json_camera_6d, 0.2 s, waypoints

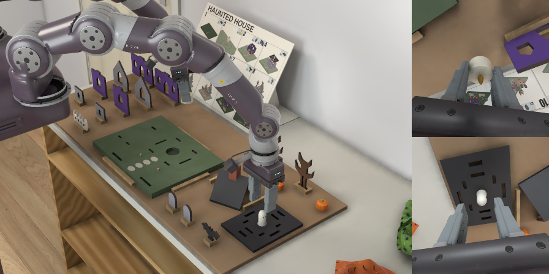R 136 153 1632, 2 84 54, -60 -42 68, 44. L -60 -134 2112, 17 80 57, 2 -59 81, 36. Base. Camera 1107, -2 -84 -54
{"right": {"position": [0.136, 0.153, 1.632], "rotation": [-0.802, 0.335, -0.494, -0.596, -0.423, 0.682], "gripper": 0.044}, "left": {"position": [-0.060, -0.134, 2.112], "rotation": [-0.985, 0.124, 0.118, 0.023, -0.586, 0.810], "gripper": 0.036}, "base": [0.000, 0.000, 0.000]}

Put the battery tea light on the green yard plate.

{"right": {"position": [0.136, 0.154, 1.632], "rotation": [-0.802, 0.335, -0.494, -0.596, -0.424, 0.682], "gripper": 0.044}, "left": {"position": [-0.069, -0.105, 2.062], "rotation": [-0.977, 0.069, 0.202, 0.124, -0.584, 0.802], "gripper": 0.031}, "base": [0.000, 0.000, 0.000]}
